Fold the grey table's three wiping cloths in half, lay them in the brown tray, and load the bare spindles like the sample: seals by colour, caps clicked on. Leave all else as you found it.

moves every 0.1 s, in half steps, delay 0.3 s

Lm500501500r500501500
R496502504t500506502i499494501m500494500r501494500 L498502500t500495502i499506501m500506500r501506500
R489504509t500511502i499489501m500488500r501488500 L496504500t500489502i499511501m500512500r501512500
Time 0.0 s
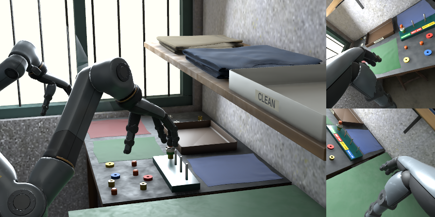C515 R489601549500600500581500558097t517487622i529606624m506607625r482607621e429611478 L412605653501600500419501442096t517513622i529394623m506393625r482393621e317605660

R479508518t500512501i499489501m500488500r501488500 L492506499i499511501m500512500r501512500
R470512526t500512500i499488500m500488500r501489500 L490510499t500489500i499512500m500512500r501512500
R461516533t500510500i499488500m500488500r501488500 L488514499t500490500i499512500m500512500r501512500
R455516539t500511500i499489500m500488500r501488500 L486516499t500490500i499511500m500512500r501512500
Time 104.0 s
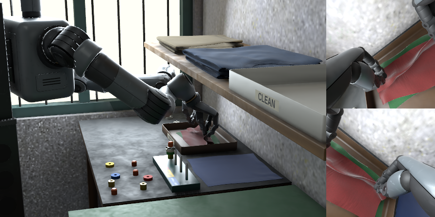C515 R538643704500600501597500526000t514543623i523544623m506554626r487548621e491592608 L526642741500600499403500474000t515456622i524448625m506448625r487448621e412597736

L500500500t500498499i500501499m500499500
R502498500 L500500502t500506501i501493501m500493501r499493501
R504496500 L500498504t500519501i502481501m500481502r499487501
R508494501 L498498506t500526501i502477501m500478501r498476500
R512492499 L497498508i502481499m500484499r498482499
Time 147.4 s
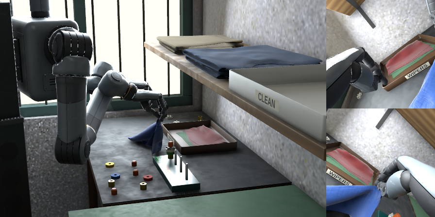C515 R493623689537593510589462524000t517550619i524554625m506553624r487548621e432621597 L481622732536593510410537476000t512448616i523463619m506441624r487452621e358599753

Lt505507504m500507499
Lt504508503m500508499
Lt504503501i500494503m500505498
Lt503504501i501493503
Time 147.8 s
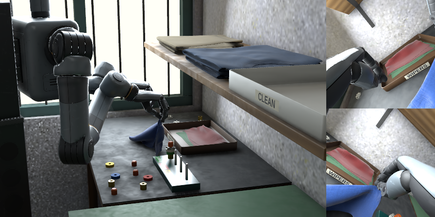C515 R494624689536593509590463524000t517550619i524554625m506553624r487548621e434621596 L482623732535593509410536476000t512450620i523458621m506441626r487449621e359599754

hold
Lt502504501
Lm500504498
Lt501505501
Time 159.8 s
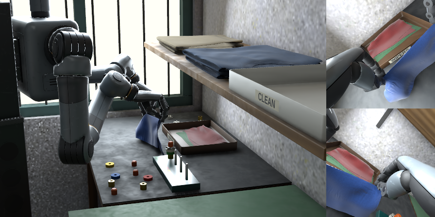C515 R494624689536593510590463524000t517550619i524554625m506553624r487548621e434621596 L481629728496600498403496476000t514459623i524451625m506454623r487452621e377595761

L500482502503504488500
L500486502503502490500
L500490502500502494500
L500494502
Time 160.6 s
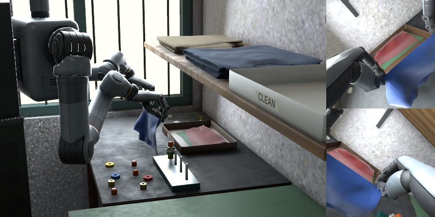C515 R494624689536593510590463524000t517550619i524554625m506553624r487548621e434621596 L482623729509600501402509480000t514459623i524451625m506454623r487452621e372594762

hold
hold
hold
hold
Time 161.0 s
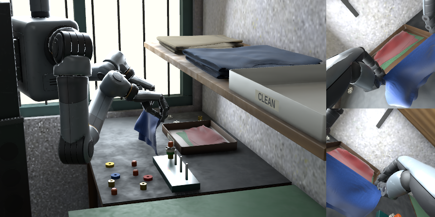C515 R494624689536593510590463524000t517550619i524554625m506553624r487548621e434621596 L482623729508600501402508480000t514459623i524451625m506454623r487452621e372594762

hold
hold
R504500500 L504500502502500496500
R510500501 L508500503502500494500e500498502
R516500503500498500500 L514502503503500492500
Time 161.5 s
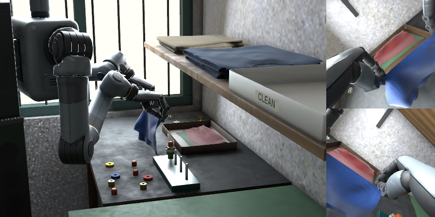C515 R494624689536593510590463524000t517550619i524554625m506553624r487548621e434621596 L482623729508600501402508480000t514459623i524451625m506454623r487452621e372594762

R518502505 L520502506503500490500
R524502504500496500500 L524502506503500486500
R528500504 L526502504503500484500
R528500506500496500500 L528502504503500484500
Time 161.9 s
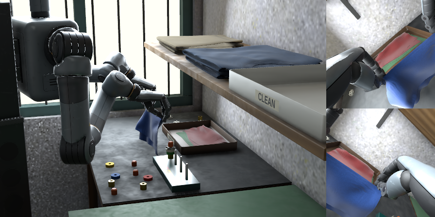C515 R496624689536593510589463525000t517550619i524554625m506553624r487548621e435621597 L484623730513599503403513481000t514459623i524451625m506454623r487452621e372594762

R528500506 L528502506503500484500
R528500506500498498500 L527502508503500488500
R528502506500498498500i498471484 L528500506501500492500
R527502508 L530500506500500494500
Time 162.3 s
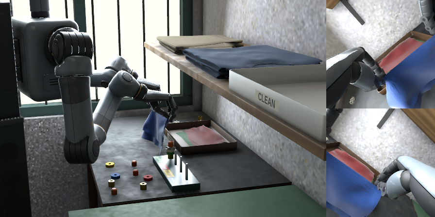C515 R502624691535593511589463528000t517550619i524554625m506553624r487548621e438621598 L490624731524597505405524481000t514459623i524451624m506453623r487452621e373596760

R527500508 L529500508
R528500506 L527500508
R528500506 L530498506
R527500508 L530500506
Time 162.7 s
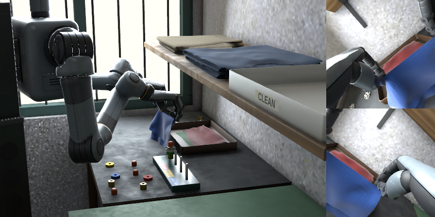C515 R508624692536593511588462528000t517550619i524554625m506553624r487548621e441621600 L496624733529595506406530482000t514459623i524451624m506453623r487452621e375598758

R527500508e521498508 L529500508
R529500508 L527500508
R530500506 L529498508
R528500506 L529500508
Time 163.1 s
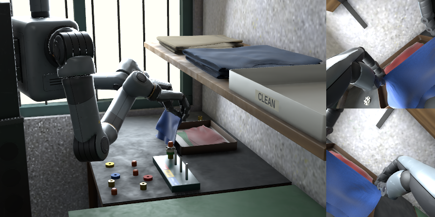C515 R514624694536593511588462528000t517550619i524554625m506553624r487548621e444621602 L503624734529595506406530482000t514459623i524451624m506453623r487452621e381599758

R528500506 L530500506
R527500508 L528500506
R527500508 L527498508e524490504
R529498508 L529500508
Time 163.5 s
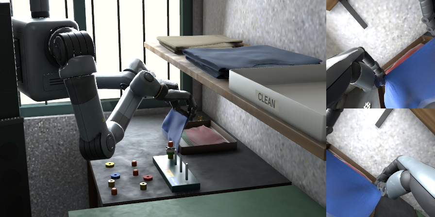C515 R520624696536593511588462528000t517550619i524554625m506553624r487548621e449621604 L509624736529596506406530482000t514459623i524451624m506453623r487452621e387599757

R529498508 L529498508
R528500506 L530500506
R528500506502500500500 L527500508
R527502508 L527500508
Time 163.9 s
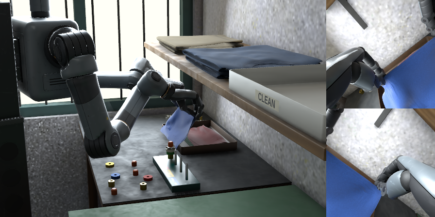C515 R527624698536593511588462528000t517550619i524554625m506553624r487548621e452620607 L516624738529596506406530482000t514459623i524451624m506453623r487452621e392597757

R527500508 L527500508
R526500506 L526500506
R522498506 L524498506
R516500503 L518498505
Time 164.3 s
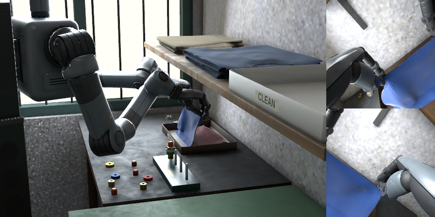C515 R533625699536593511588462528000t517550619i524554625m506553624r487548621e456619610 L523624740529596506406530482000t514459623i524451624m506453623r487452621e399596756

R512500503 L512498503
hold
hold
hold
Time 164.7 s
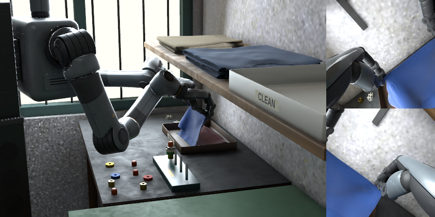C515 R537625700536593512588462528000t517550619i524554625m506553624r487548621e459618612 L527624741529596506406530482000t514459623i524451624m506453623r487452621e402595755

hold
hold
hold
L500500500
hold
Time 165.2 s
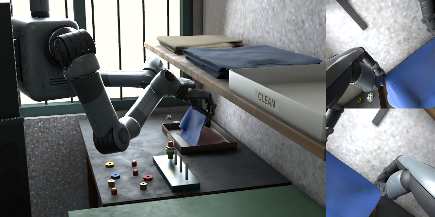C515 R537625700536593512588462528000t517550619i524554625m506553624r487548621e459618612 L527624741529595506406530482000t514459623i524451624m506453623r487452621e402595755

hold
R498500498 L498500500
R494500498 L496500498
R490498497 L490500497
R488498497 L488500497
R484500495e499502490 L486500497
R482500495500498500500e497502488 L484498495
R482500495 L484498495
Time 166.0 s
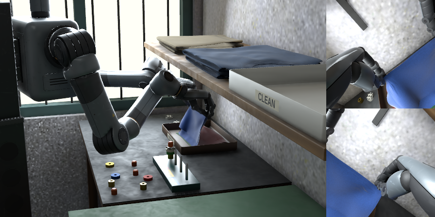C515 R536624700536593512588462528000t517550619i524554625m506553624r487548621e458618611 L525624740529595506406530482000t514459623i524451624m506453623r487452621e401596756

R480500494 L484500497
R480500496m500486492 L482502495
R482500497 L484502495
R484502495 L486502495
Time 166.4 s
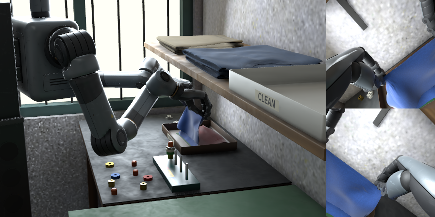C515 R533625699536593512588462529000t517550619i524554625m506553624r487548621e457619609 L523624739529595506406530482000t514459623i524451624m506453623r487452621e399596756

R484504495 L486504497
R486508497 L488508497
R488512497 L490510497
R492512497 L494512498
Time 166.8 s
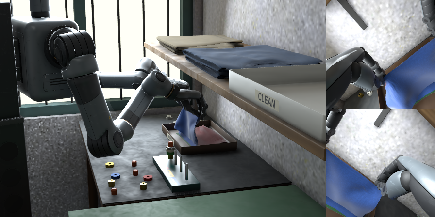C515 R529625698536593512588462529000t517550619i524554625m506553624r487548621e454620607 L519625738529595506406530482000t514459623i524451624m506453623r487452621e395598756

R494512498 L496514500
R496510498 L496510500
R498508500 L498506500
R498504500
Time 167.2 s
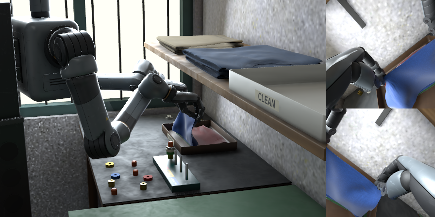C515 R526627697536593512588462529000t517550619i524554625m506553624r487548621e452620606 L517627738529595506406530482000t514459623i524451624m506453623r487452621e394599756

L500502500
hold
hold
hold
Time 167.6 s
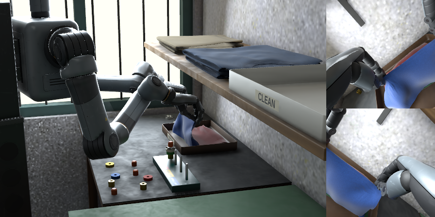C515 R526629697536593512588462529000t517550619i524554625m506553624r487548621e451620605 L517628738529595506406530482000t514459623i524451624m506453623r487452621e393599756

hold
hold
hold
hold
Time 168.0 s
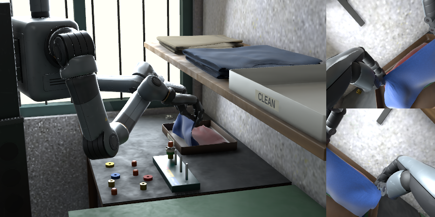C515 R526629697536593512588462529000t517550619i524554625m506553624r487548621e451620605 L517628738529595506406530482000t514459623i524451624m506453623r487452621e393599755

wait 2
R502502500498500502500 L502500500
R506502502 L506502500498500502500
R510504503500500502500 L510504501
R512506503500500502500 L512506503500500504500
R514506503500500504500 L514508503500502504500
R516508505500500504500 L514506505500502504500
R516508505498500504500 L516506505498500504500
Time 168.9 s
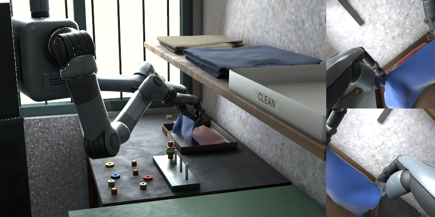C515 R527629698535593511589464529000t517550619i524554625m506553624r487548621e452620607 L518629738528596505406528481000t514459623i524451624m506453623r487452621e395598755

R516508505498500504500 L516508505
R516510503500500504500 L516510505500500504500
R516510503500500504500 L516508505500500504500
R516510503498500504500 L516508503500500504500
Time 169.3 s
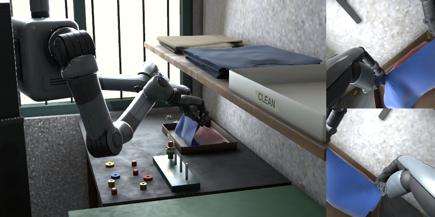C515 R531631699532594510589467530000t517550619i524554625m506553624r487548621e455619609 L522631739525597504405525482000t514459623i524451624m506453624r487452621e399598755

R516510505498500504500 L514510503500500504500e518490501
R514510505500500504500 L514508505500500504500
R514510503500500504500 L514510505498500504500
R514510503498500504500 L514510503498500504500
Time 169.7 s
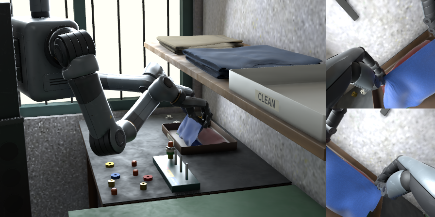C515 R534633699529595509590469530000t517550619i524554625m506553624r487548621e456619610 L524633740522597504404523482000t514459623i524451625m506453624r487452621e402597754

R516512503498500504500 L514510503500500504500
R514512503500500506500 L514510503500500506500
R512512503500500506500e514494503 L512512503
R512512505500500504500e520492500 L510514503500498504500
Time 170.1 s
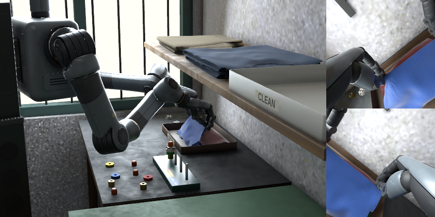C515 R537636700526596508591473530000t517550619i524554625m506553624r487548621e459618613 L528635741519598503403519482000t514459623i524451625m506453624r487452621e407595754

R512514505498500504500e520492500 L512512503500500504500
R512516503498500506500e516494501 L512512503500500506500m500513492
R510514503 L510514503498500506500
R510512503500500504500 L510512503498500504500
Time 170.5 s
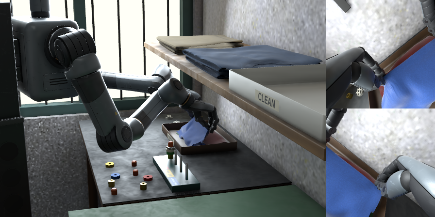C515 R540638701523597507592476530000t517550619i524554625m506553624r487548621e461617613 L530638741516599503403516481000t514459623i524451625m506453624r487452621e410594753

R508512503500500504500 L508510503500500504500
R506508500 L506508502
R504506500500500502500
hold
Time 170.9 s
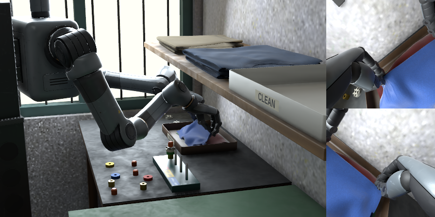C515 R542642702519598506593480530000t517550619i524554625m506553624r487548621e464616614 L533641742511599501402511482000t514459623i524451625m506453624r487452621e414593751

L500500500
hold
hold
R502500500500500502500 L502500500500500502500
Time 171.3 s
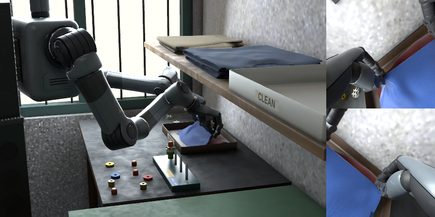C515 R543643702518598506593481530000t517550619i524554625m506553624r487548621e465616615 L533641742511599502402511482000t514459623i524451625m506453624r487452621e415593751

R504500502 L504500500
R508500503498500504500 L506500500500500504500
R508500503498498506500 L508502503500500504500
R510500503497498508500 L510502503500498504500
R512500503497500508500 L508502503500498506500
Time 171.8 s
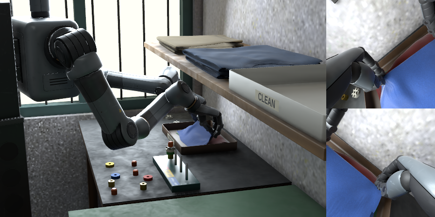C515 R543643702517598505594482530000t517550619i524554625m506553624r487548621e466615616 L534642742509600501402509482000t514459623i524451625m506453624r487452621e416592750

R512500505497500508500 L508500503500500506500
R510500503500500506500 L508500503500500506500
R508498503500500504500 L508500503
R506500500500500504500
